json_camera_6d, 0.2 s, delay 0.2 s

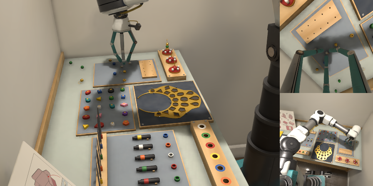R -71 -147 1406, 4 85 53, -86 30 -42, 23, tips 0 -18 200, 15 9 199, -16 9 200. Base. Camera 658, -4 -85 -53
{"arm": {"position": [-0.071, -0.147, 1.406], "rotation": [0.511, 0.433, -0.742, -0.858, 0.301, -0.416], "gripper": 0.023, "thumb": [0.000, -0.018, 0.200], "index": [0.015, 0.009, 0.199], "middle": [-0.016, 0.009, 0.200]}, "base": [0.000, 0.000, 0.000]}

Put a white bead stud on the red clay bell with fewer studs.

{"arm": {"position": [-0.076, -0.134, 1.425], "rotation": [0.511, 0.433, -0.742, -0.858, 0.301, -0.416], "gripper": 0.023, "thumb": [0.000, -0.018, 0.200], "index": [0.015, 0.009, 0.199], "middle": [-0.016, 0.009, 0.200]}, "base": [0.000, 0.000, 0.000]}
